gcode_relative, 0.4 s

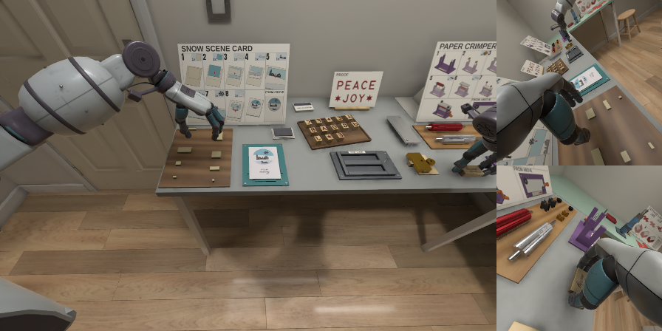R 839 -581 24, 0 -1 -100, 27 -96 1, 61, tips 22 17 153, 29 98 155, 6 98 155. L 650 314 113, -1 0 -100, -31 95 0, 66, tips 22 -15 153, 34 -101 155, 9 -101 154. Base. Head 17 51. Camera 212 22 559, 61 18 -77, 29 -96 0

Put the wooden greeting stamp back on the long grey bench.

T1 G91 G1 X0.0 Y0.0 Z0.0 A0.0 B0.0 C0.0 S74.4
T1 M100 (thumb) -0.1 -5.6 0.0
T1 M100 (index) 0.0 6.8 0.0
T1 M100 (middle) 0.0 6.8 0.0
T2 G91 G1 X0.0 Y0.0 Z0.0 A0.0 B0.0 C0.0 S65.7
